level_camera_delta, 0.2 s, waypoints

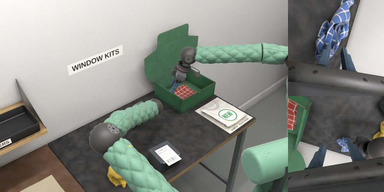R 141 977 1402, -34 94 3, -9 0 -100, 54. L -87 1144 1357, -59 68 44, -44 -73 52, 26. Base. Camera 1223, -1 59 81, 100 2 0

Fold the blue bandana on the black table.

R500500500500500500500 L493508506 B500500500
